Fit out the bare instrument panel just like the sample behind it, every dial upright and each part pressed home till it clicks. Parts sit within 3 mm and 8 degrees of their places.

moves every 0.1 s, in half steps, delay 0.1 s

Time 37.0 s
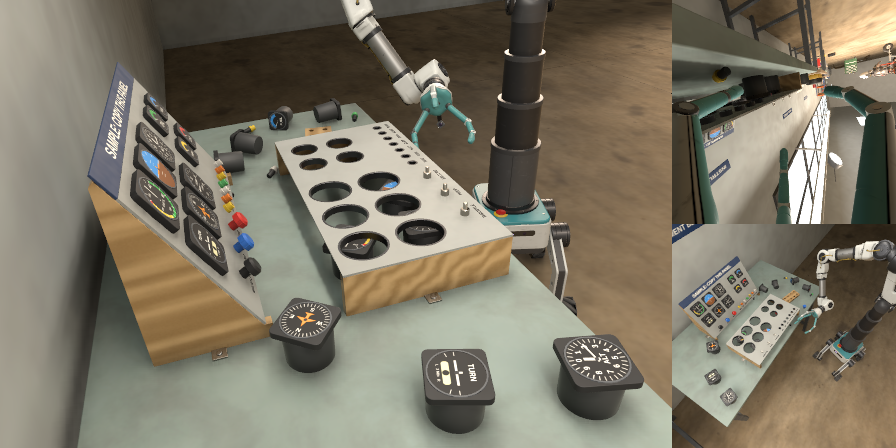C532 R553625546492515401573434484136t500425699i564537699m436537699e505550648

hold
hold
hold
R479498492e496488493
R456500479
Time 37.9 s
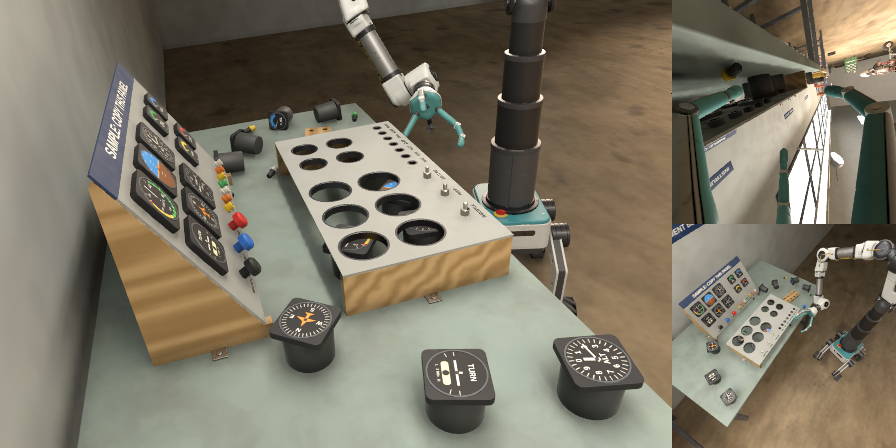C532 R543626541493515401573433484136t500425699i564537700m435537700e503546648

R455510453514506498500t500505501i494497501m505497501
R477518449524512495500t500513501i484491501m516491501
R493528456528512496500t500503500i498499500m502499500
R504532472527508494500t500508500i492495500m508495500
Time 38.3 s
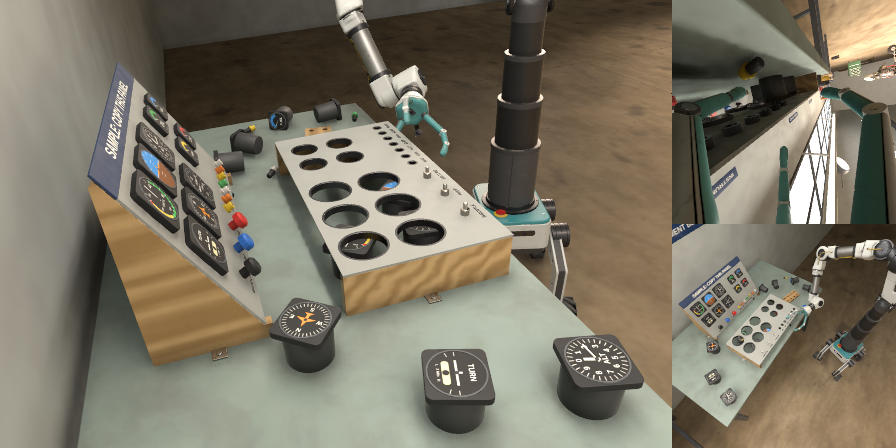C532 R535629533489523403571434477113t500435700i553531700m446531701e503544646

R511526486522504496500t500496499i507504499m494504499
R520512496i505503499
R527502500
R530498502t500498500e505504488
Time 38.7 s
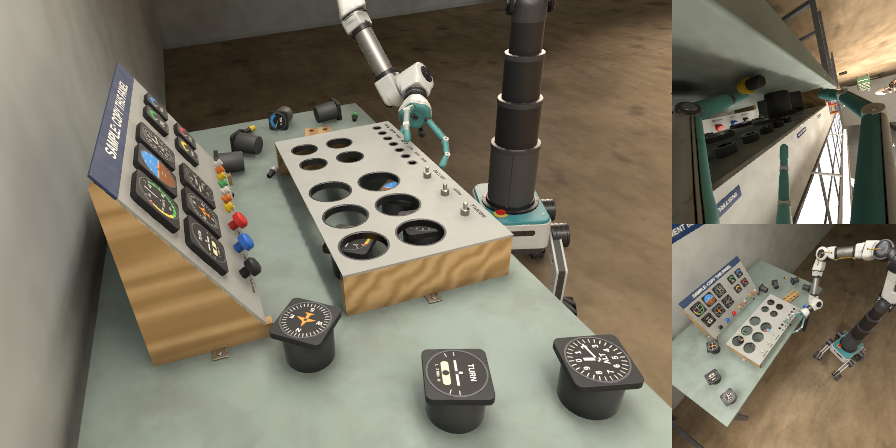C532 R537634531488534407569435467123t500432699i559534700m441534700e504545644

R528498502500496500500
R526498505500492500500t500501500m501499500
R526498509499484498500
R522496512501480498500i499499500
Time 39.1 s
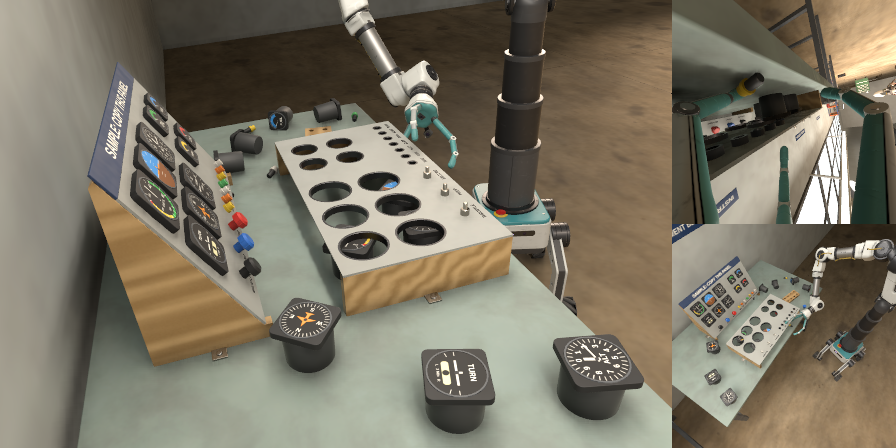C532 R541634531490534407570435469124t500431699i560534699m441534700e504545643

R518496511501478498500t500501500
R514498511502478499500
R513498509502480499500
R509498508502484499500i499500500
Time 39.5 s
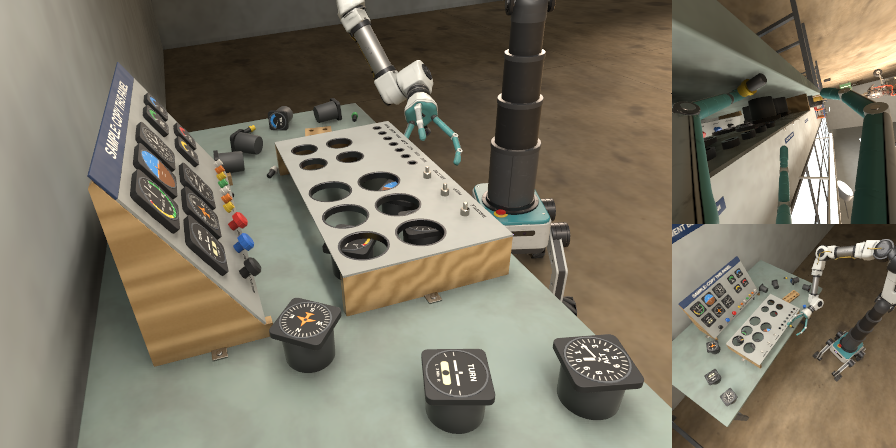C532 R544634532501535406572435477123t500432699i559534699m441534700e502542644

R509498508502486499500
R509498508502488499500
R508498506502488499500
R508498506502490499500t500501500i499499500
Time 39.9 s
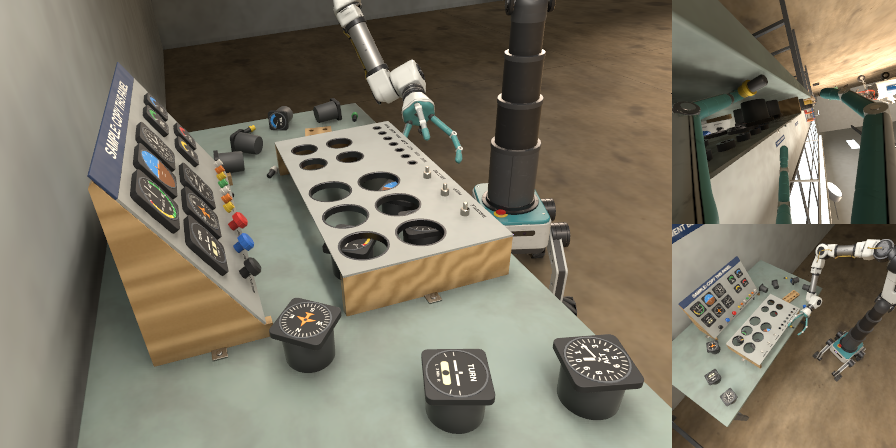C532 R546634534509536407574435482122t500432699i558534699m441534700e501540645

R507496504502490499500m501499500
R507496504502492499500
R507496504500490500500t500501500
R506494505500492500500
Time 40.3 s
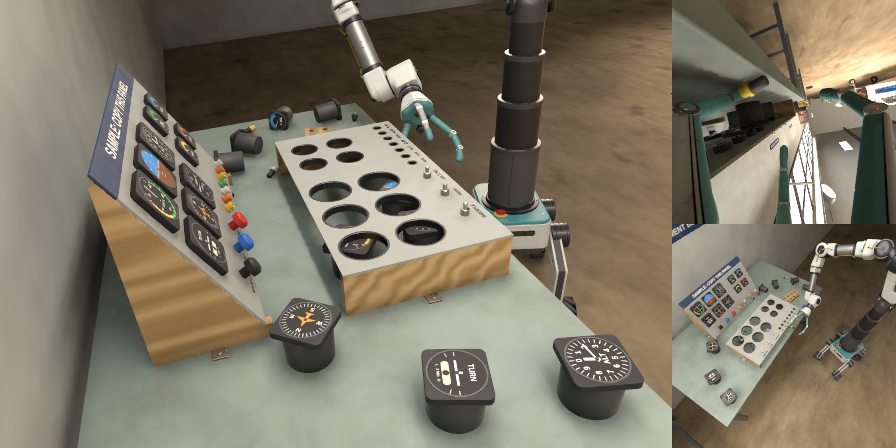C532 R547634534514537408574435485121t500433699i558533699m442533700e501539645

R499484504
R492472502498502499500
R488462501495510491500
R485460500494520481500
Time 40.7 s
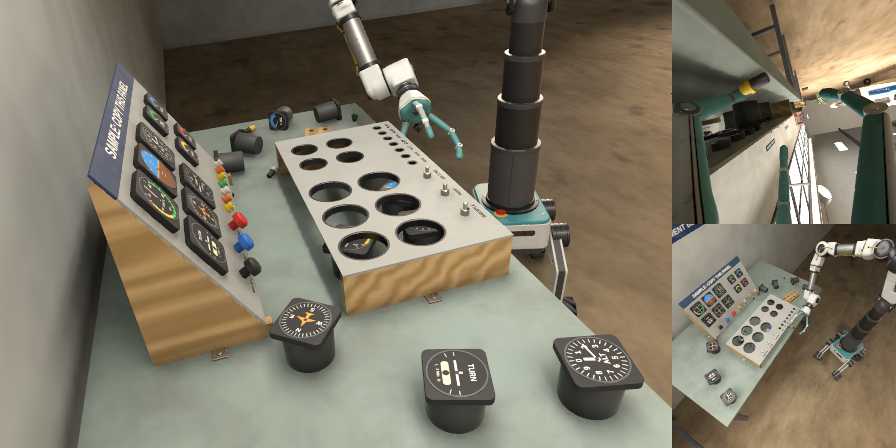C532 R547632534516536408574434487120t500434699i558533699m442533700e500537646

R483462499497526468500
R485462498499530461500
R502466508500526465500
R525470522501520475500
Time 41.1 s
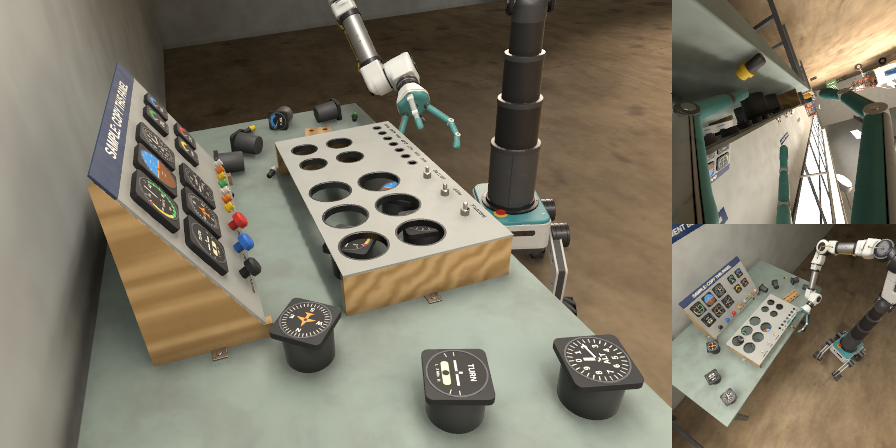C532 R543626534509533406559423478120t500434699i558533699m442533700e499536649

R543476533502512485500
R548480536
R540486528499502498500
R527492519
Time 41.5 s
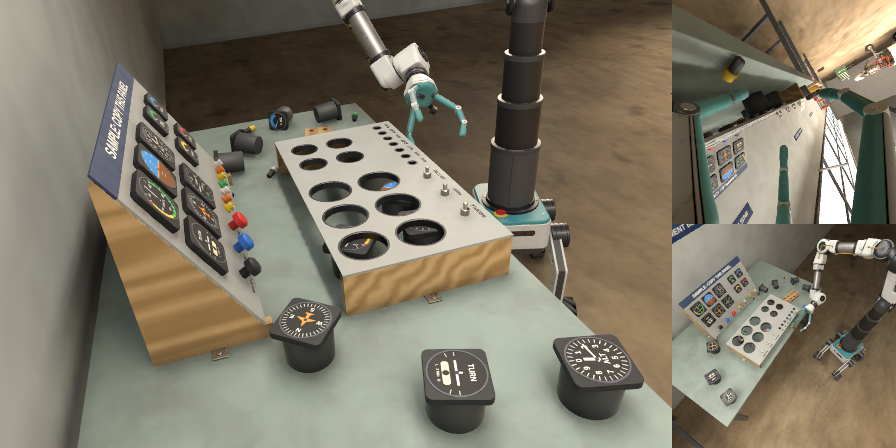C532 R549623538505533406551418474120t500434699i558533699m442533700e499536651

R515494510
hold
hold
hold
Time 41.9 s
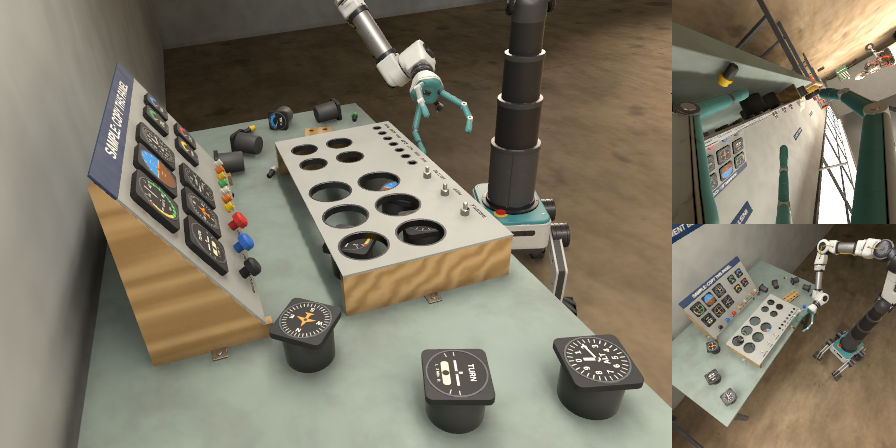C532 R551622540505533406551418474120t500434699i558533699m442533700e499536651

hold
B497502500
B487508500
B473516500
B461524500
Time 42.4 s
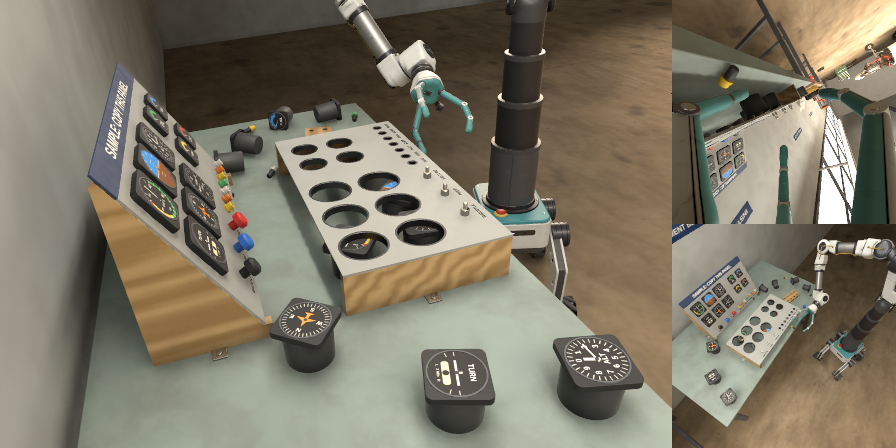C532 R552623543505533406550418474120t500434699i558533699m442533700e502536656

B454528500
B453528500
B458524500
B469518500
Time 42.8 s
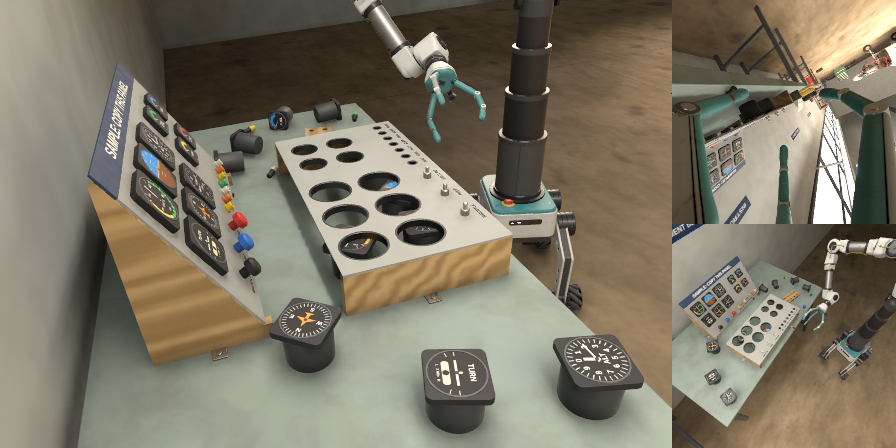C532 R567622562505533406551418474120t500434699i558533699m442533700e515537674

B482509500
hold
hold
hold
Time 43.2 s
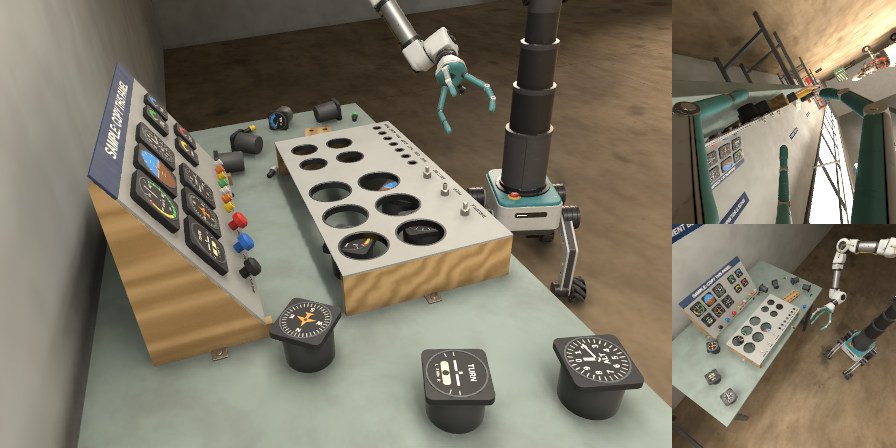C532 R570622568505533406551418474120t500434699i558533699m442533700e517536679

hold
hold
hold
hold
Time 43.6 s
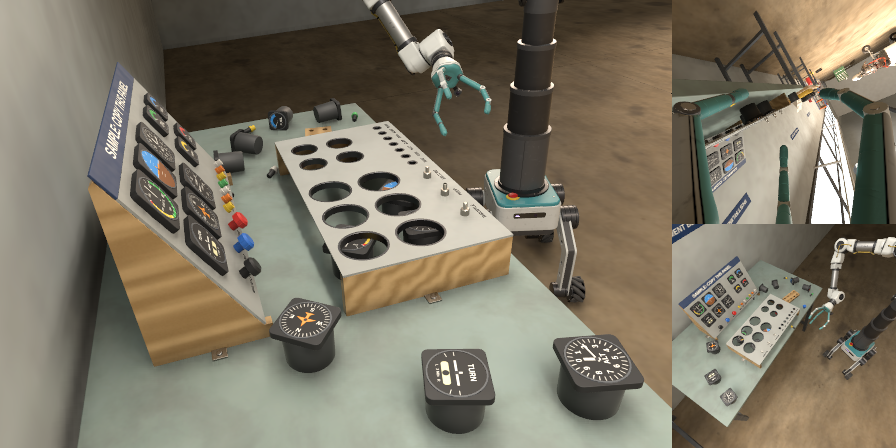C532 R569622568505533406551418474120t500434699i558533699m442533700e517536679

hold
hold
hold
R501500496506502519500t500504500i497498500m502499500
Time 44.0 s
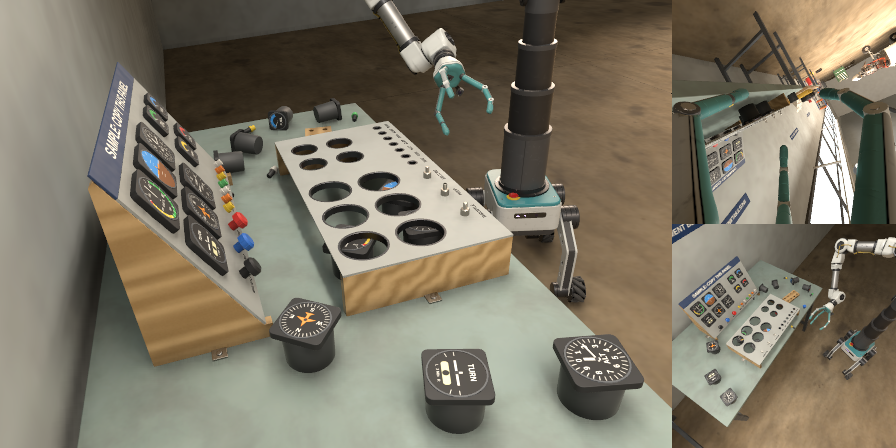C532 R570622568505533406551418474120t500434699i558533699m442533700e517536679

R499504488513502538500i495497500m504498500
R501506481521504556500t500513500i483491500m516491500
R499510475527504569500t500504500i497498500m503498500
R499514475530504574500t500505500i497498500m503498500e522524448
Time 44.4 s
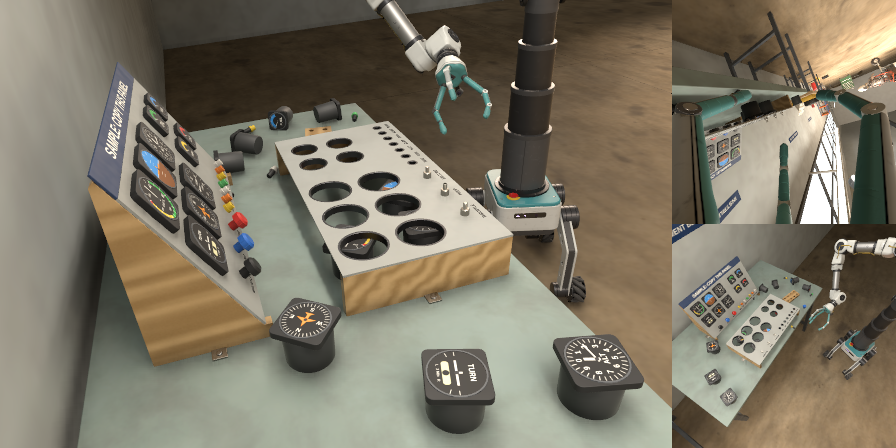C532 R568623566496540408566432468097t500444699i546527699m452527700e519538676

R497516476533504578500t500508500i496497500m504498500
R498514478534502571500t500512500i493496500m510494500
R501512481534500565500t500511500i495497500m510494500
R499510484531500556500t500505500i495498500m504498500
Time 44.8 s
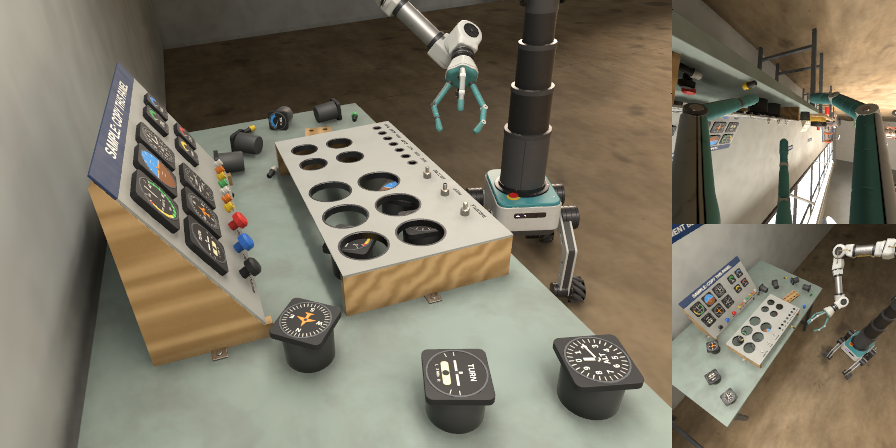C532 R566627562476549416586470458083t500454699i542524699m458524700e523543666

R499510484532500551500t500505500i493497500m505497500
R498510480536498552500t500505500i490494500m509495500
R497512476544498556500t500507500i490494500m511494500e543512425
R497512474545496555500i491495500m505498500
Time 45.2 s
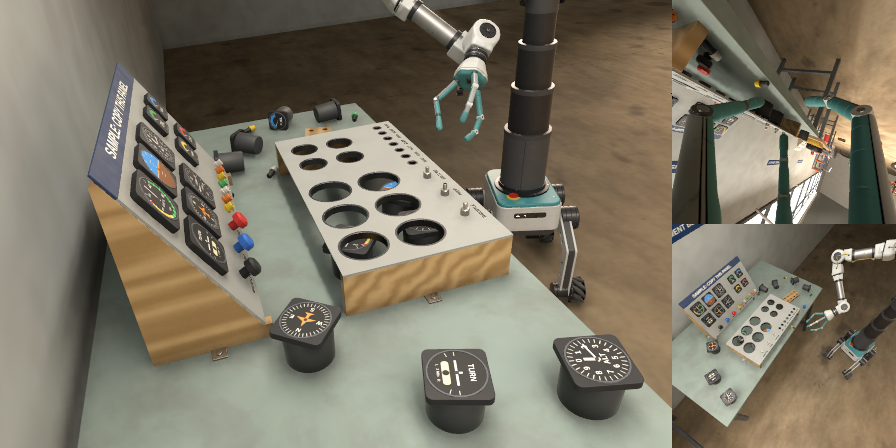C532 R565629559461555426590505457064t500461699i533519699m467519700e529546656

R499512475546496551500t500508499i492496498m508496498
R498510480543496546500t500502500i499499500m502499500
R499508482541496540500t500505500i497498500m506496500
R496510478547496540500t500509501i493495501m508495501
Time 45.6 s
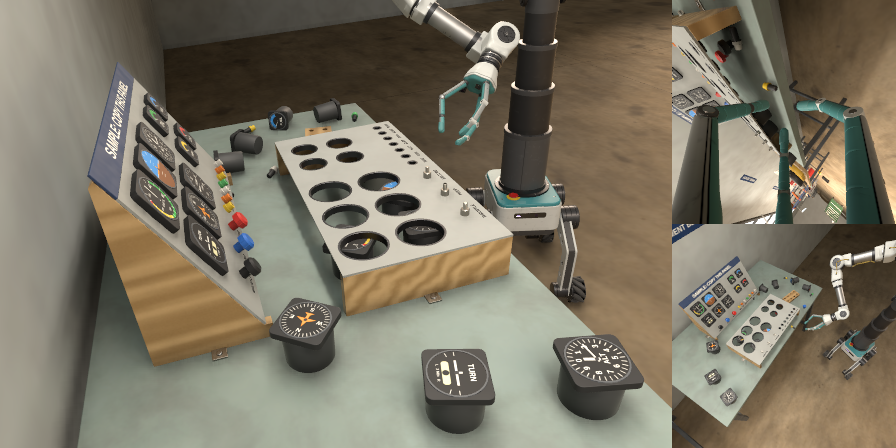C532 R563632556446558439584540465049t500468699i526515699m474515699e537548645

R495512474554496542500t500511500i491494500m510494500
R496514472563494544500t500511500i490495500m510494500e570496419
R495516470565494543500t500512500i495498500m505497500
R496514472563494538500t500510500i496498500m504498500
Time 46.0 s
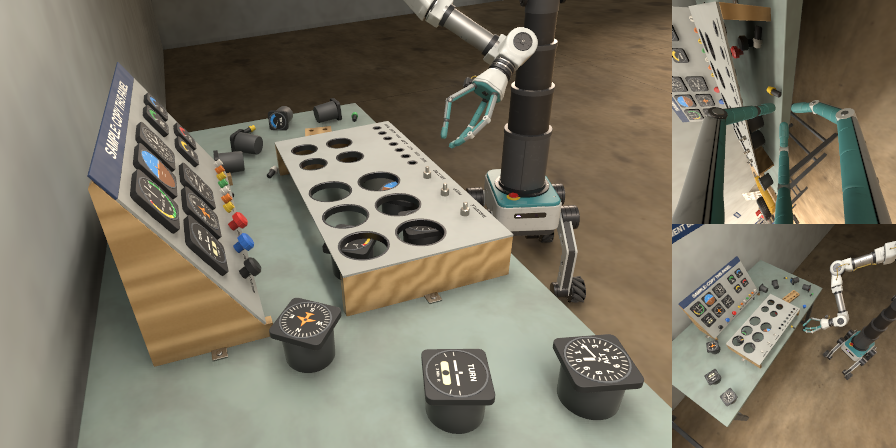C532 R561635553434560455572567484022t500482699i515509699m486508699e548548633

R493514477555494532500t500505500i497498500m504498500
R490514480547496524500t500505500i497498500m504497500
R484516482537496520500t500505500i497498500m504497500
R486512487525498514500t500505500i497498500m504497500
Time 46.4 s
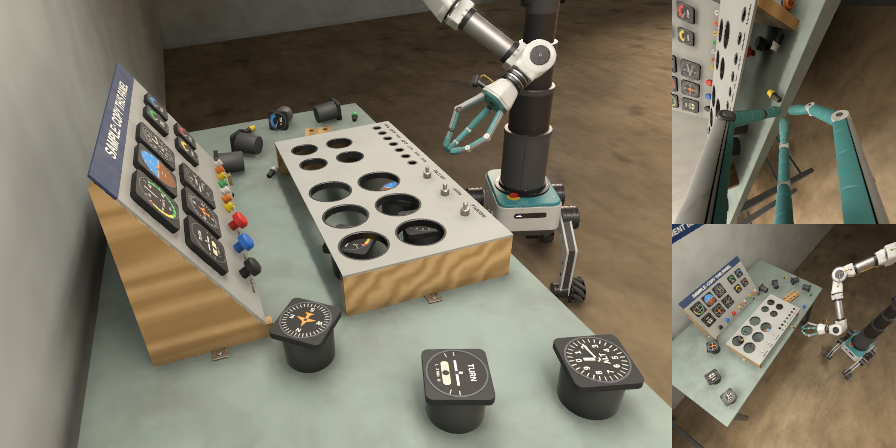C532 R559638550424559472559580509009t500492699i511507699m490505699e558548624

R490508493515498508500t500505500i497498500m504498500
Ri497498500m505498500
R498500501502500501500i496498501m505497500
Ri496498500
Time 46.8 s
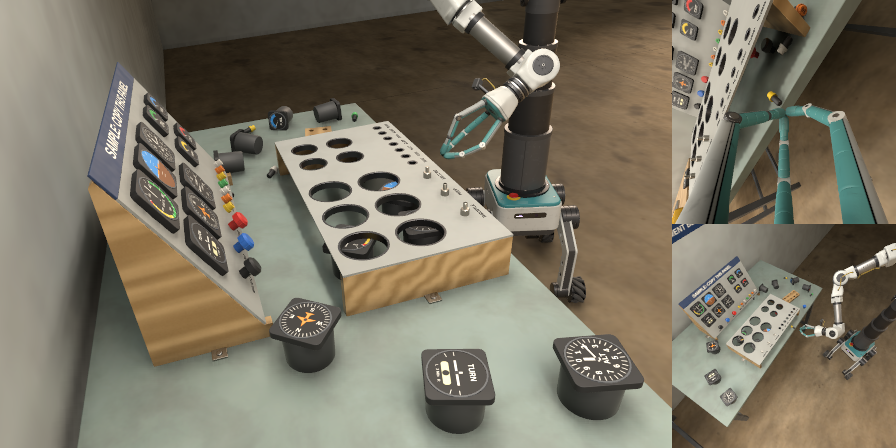C532 R557639548421557476555582516001t500496700i508504699m494504700e561549623

Ri495497500
Rt500506498i493496497m508495496
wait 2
R502498501486510496500m508495497
R502498501471522492500t500506498
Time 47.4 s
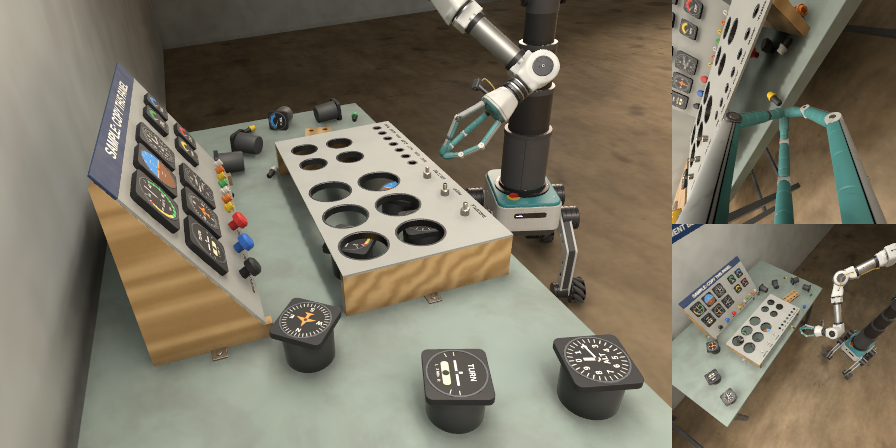C532 R557639548421557476555582516000t500496700i506503700m495503700e561549623

R502496501457532488500
R501496502448536486500
R501496502445538485500
R501498502443540483500e500518513
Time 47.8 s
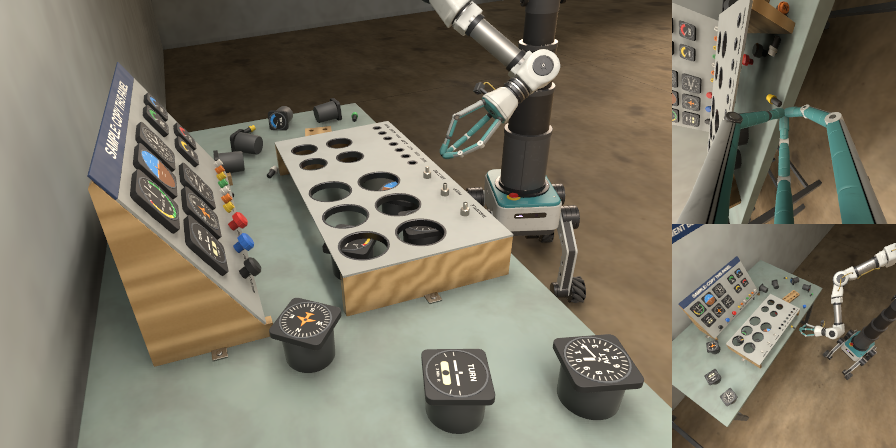C532 R557639548421557476561578487000t500496700i506503700m495503700e561552625

R502496501443540483500m507496497
R502496501443540483500
R502496501445540483500t500505498
R501498504445540485500
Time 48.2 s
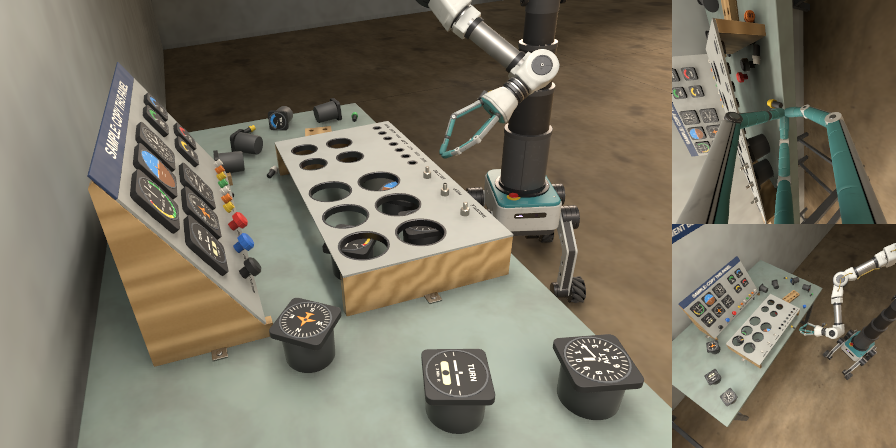C532 R557639548422557476561563451000t500496700i506504700m495504700e561555627

R502498501444540485500
R502498501444540485500
R502496501443542483500t500505498
R501496502443540483500m507496497e503518512
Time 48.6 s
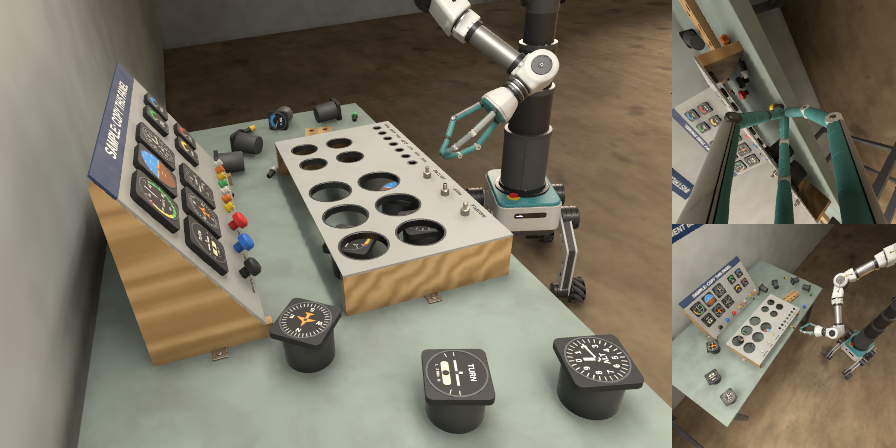C532 R557639548421557476550537422000t500496700i506504700m495504700e562559630

R502496501443540483500
R502498501443540483500
R503498503445540483500t500504498
R501498502445540483500
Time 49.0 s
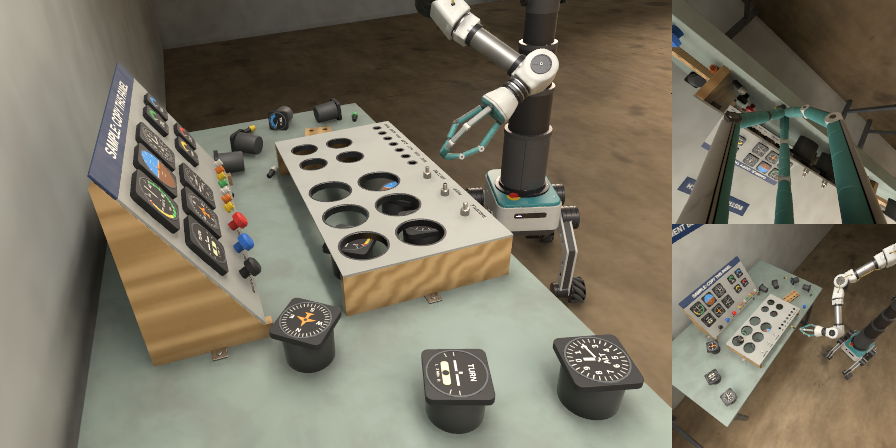C532 R557639548421557476533505406000t500496700i506504700m495504700e563562632

R501498504445540485500i495497498
R501496502445540485500m506497497
R494502500450536487500
R484508496457530490500
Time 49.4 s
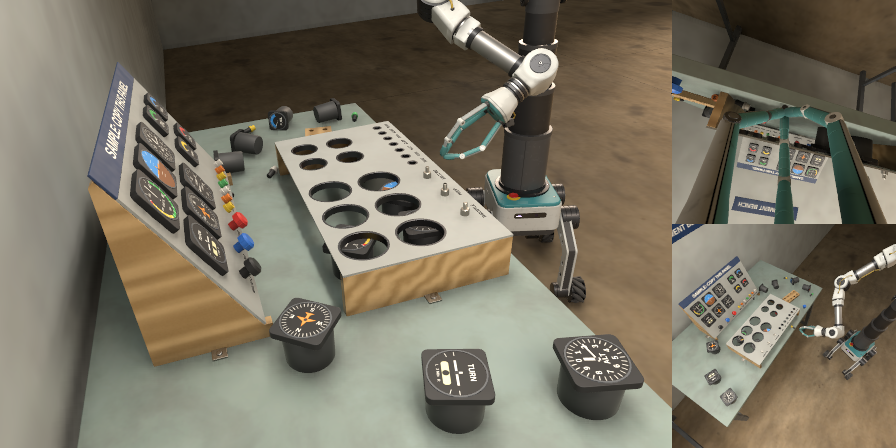C532 R557640548422557477510474404000t500495699i506503700m495504700e564566635

R471520492473520493500e502506506
R459528489e500500500
R457524488
R462512490498500499500
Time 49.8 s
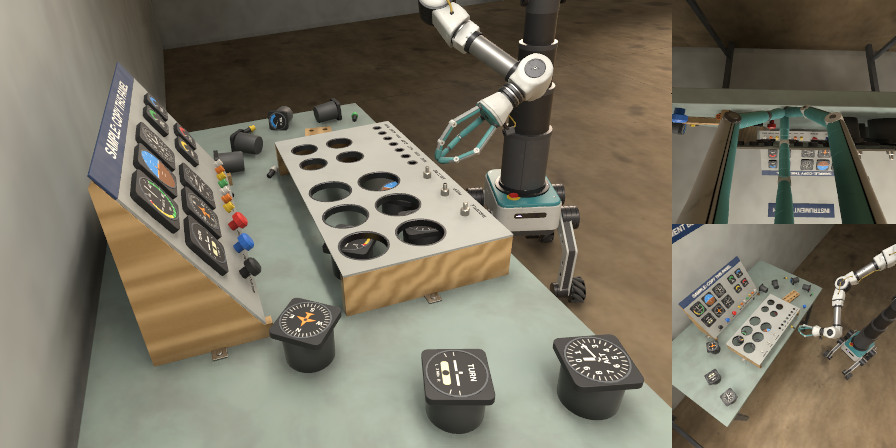C532 R551643547421557477498460409000t500496699i506503700m495504700e564567635

R473502493t500504498
R478498496
R482496497
R484496496
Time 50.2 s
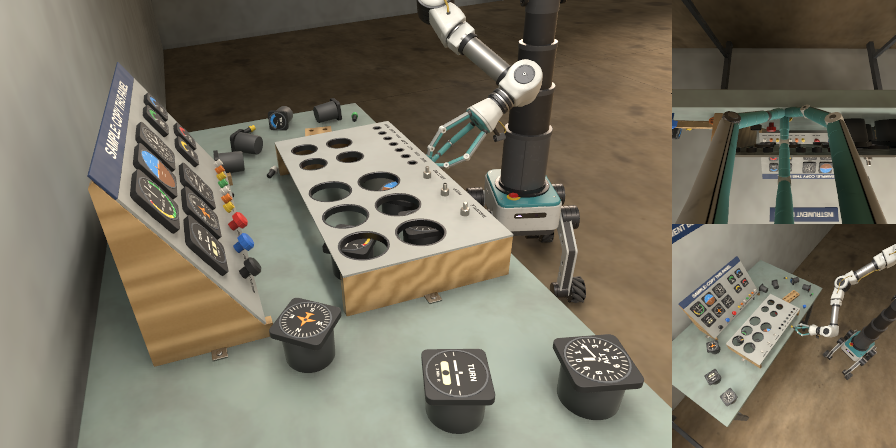C532 R547645545421557476497459409000t500495699i506503700m495504700e563566636

R487496498
R489496497
R491496498
R493498498
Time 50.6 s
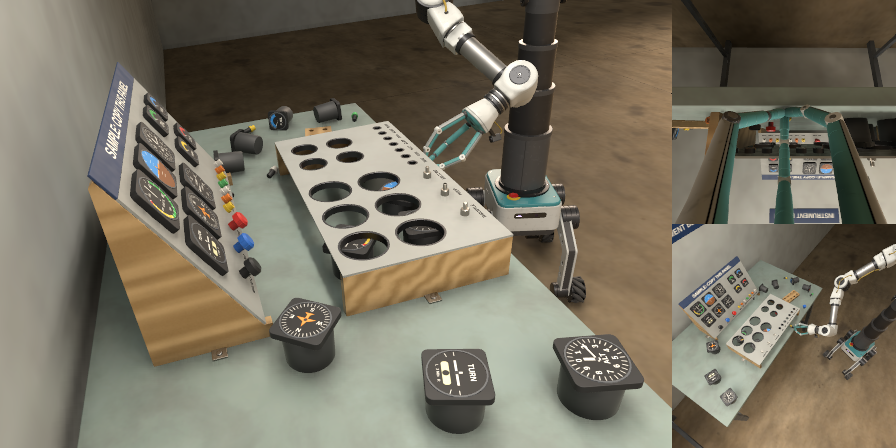C532 R544644545421557476498459409000t500495699i506503700m495504700e562566636

R494498500
R494498500
hold
R496496499m506498498
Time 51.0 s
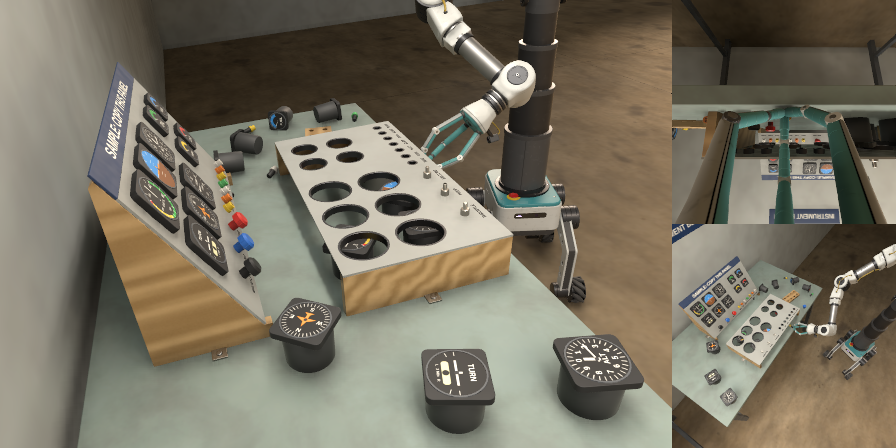C532 R543644544421557476498459409000t500495699i506503700m495504700e562566636

R496496499
R498496501
R521488508t500503499
R544478516
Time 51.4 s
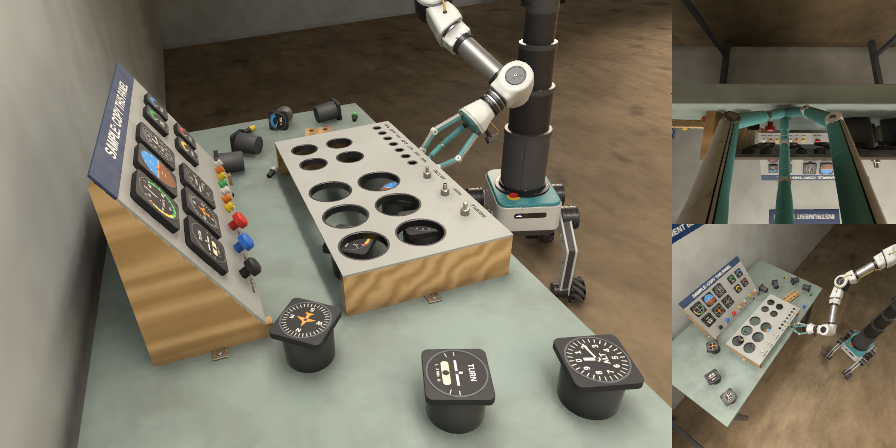C532 R542644544421557476498459409000t500495699i506503700m495504700e562566636

R563472521
R563470521
R548476515
R530484510
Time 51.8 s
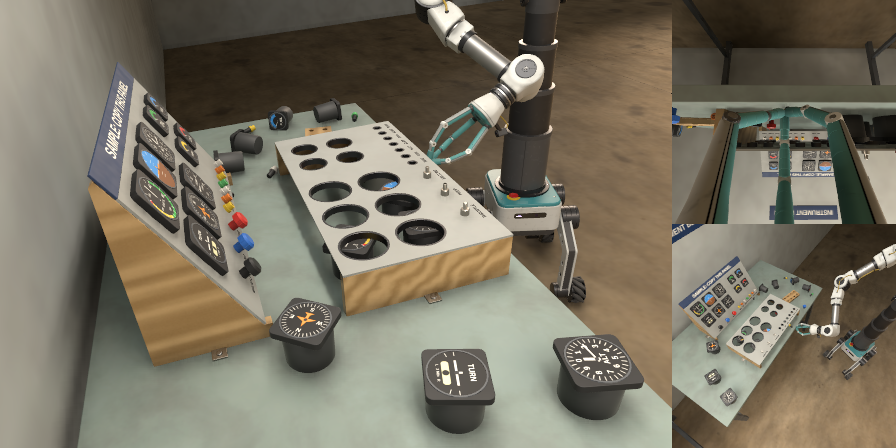C532 R551641547422557476498459409000t500495699i506503700m495504700e563567636

R516492506
hold
hold
hold
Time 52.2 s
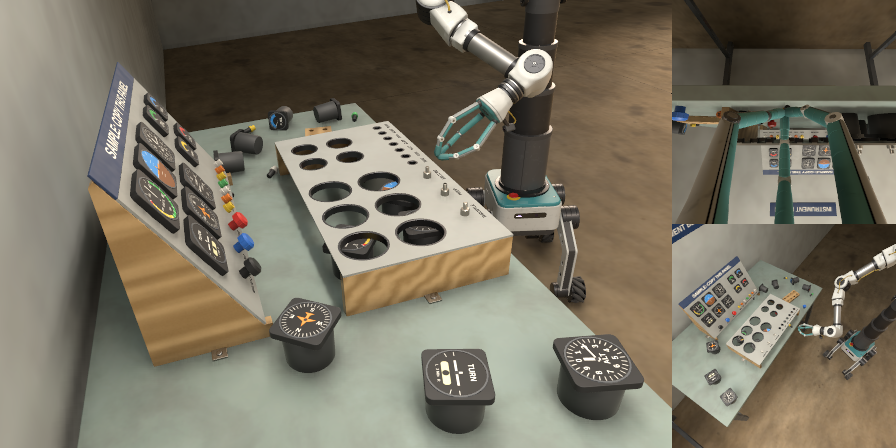C532 R553639547422557476498459409000t500495699i506503700m495504700e563567636

hold
R499492498491508492500e495492497
R498488494480518483500e489492499
R495482491471528473500
R495482491468534468500
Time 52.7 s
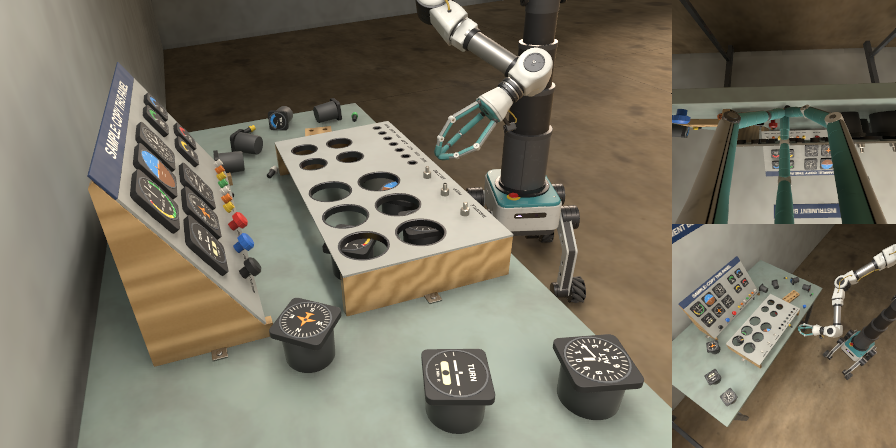C532 R553639547423560477490454412000t500495699i506503700m495504700e562566636

R495482491470532469500
R497482490473530472500
R497484490474530474500m506497498
R495482491474532474500
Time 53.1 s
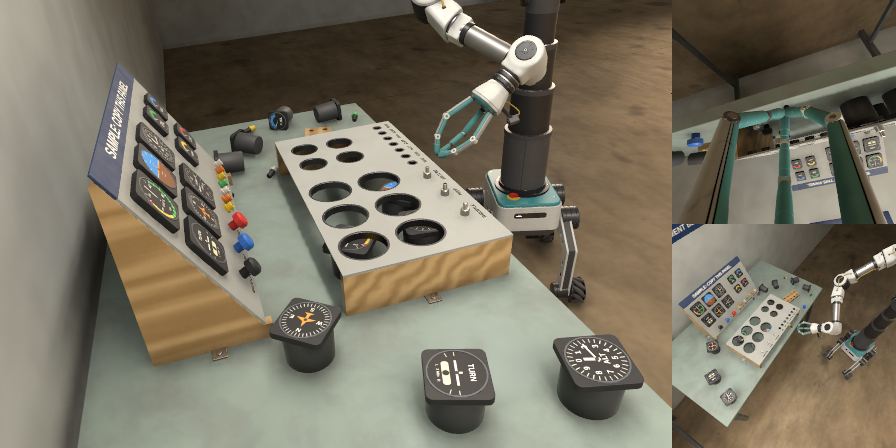C532 R553637545431569480467444424000t500495699i506503700m495504700e560566638

R495484491476532476500
R496484493479530477500
R496486493478532475500
R496484493478534475500
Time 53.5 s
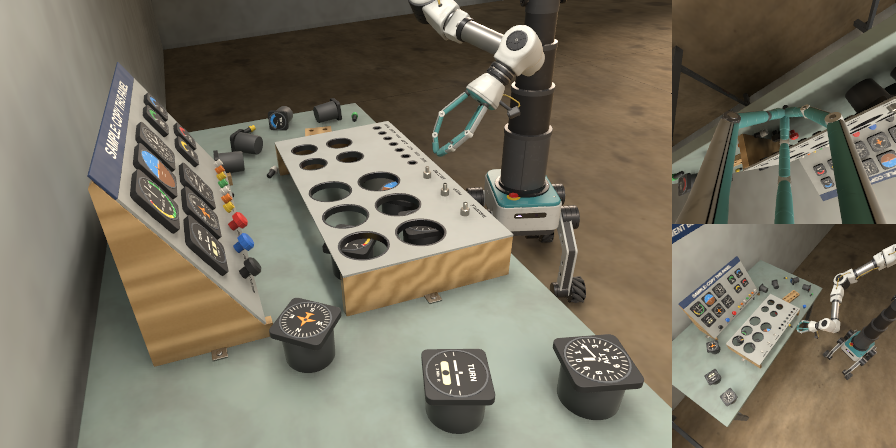C532 R552636544437576482446441439000t500495699i506503700m495504700e559566639

R496486493478534475500
R495488491481532478500
R491496492484528480500e499498498
R490502493487524483500e499496496
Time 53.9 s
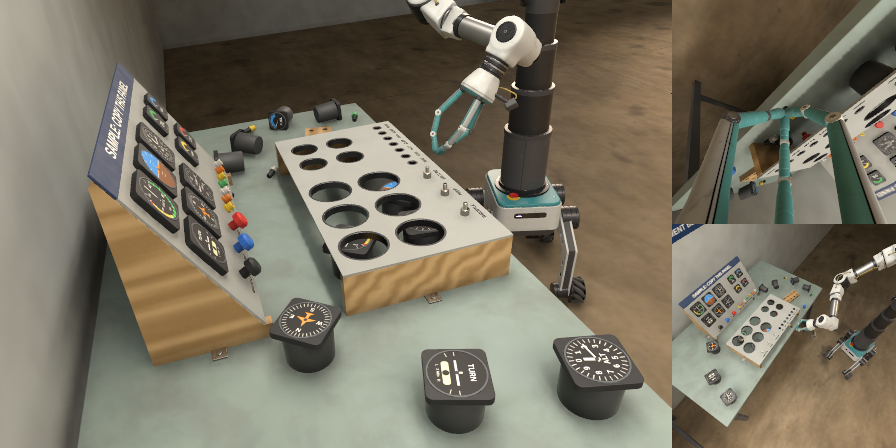C532 R552634542445582484429444458000t500495699i506503700m495504700e559567639

R488504495490518488500
R493504498i494497498
R498500499497506497500
hold
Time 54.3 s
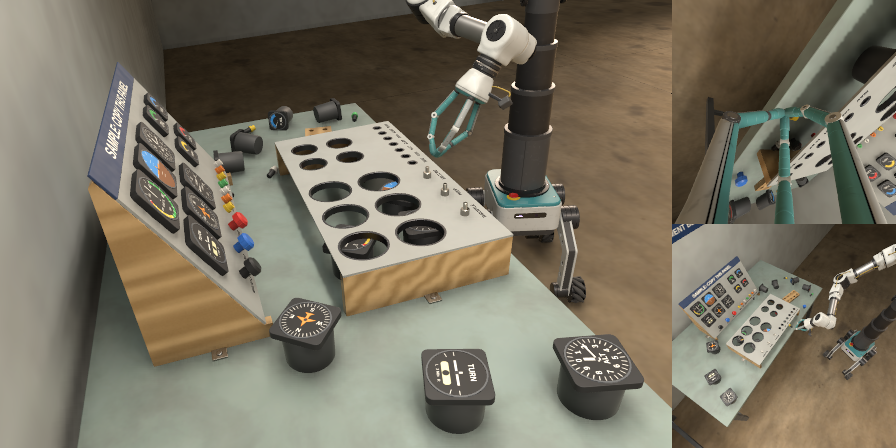C532 R550636541449585485421447468000t500495699i506503700m495504700e559566639

hold
R501498502t500504498
hold
hold
R503498503510484505500t500504499
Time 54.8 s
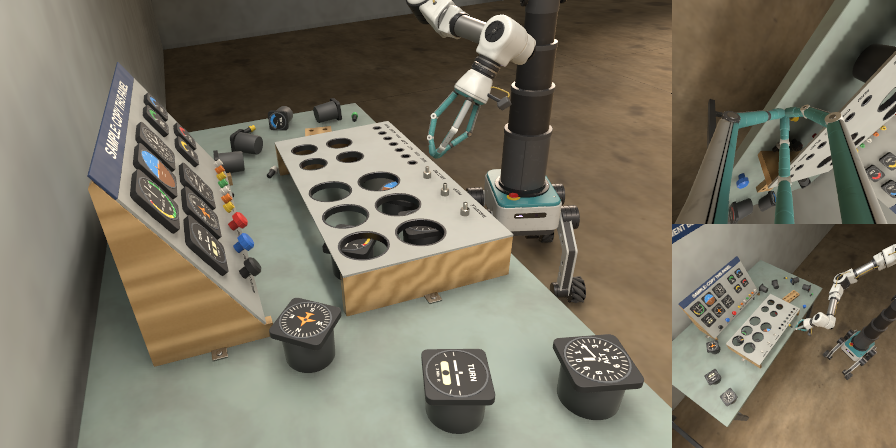C532 R550636541449585485421447469000t500495699i506504700m495504700e559566639

R506498505520468511500
R506498505530450518500
R506498505537442520500
R506500507540436522500
